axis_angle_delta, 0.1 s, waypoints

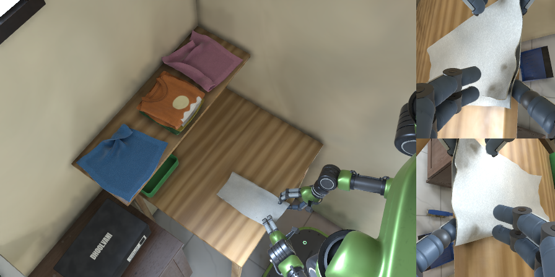R 314 -66 829, 65 53 -55, 64 1 77, 29, tips 0 -32 146, 12 16 147, -12 14 147. L 316 35 828, 65 -53 -54, -64 0 -77, 28, tips 0 32 146, 12 -13 147, -12 -13 147. Base. Camera 204 497 2493, 29 -34 -90, -81 -58 -4

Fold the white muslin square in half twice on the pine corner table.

right position: -0.3 0.0 -0.4; rotation: 0.82 0.20 0.54 0.4; gripper: 2.3; thumb: 0.0 0.0 0.0; index: 0.0 -0.7 0.0; middle: 0.0 -0.8 0.0
left position: -0.4 0.0 -0.4; rotation: 0.05 -0.04 1.00 0.3; gripper: 2.1; thumb: 0.0 0.0 0.0; index: 0.0 0.8 0.0; middle: 0.0 0.8 0.0
base: 0.0 0.0 0.0
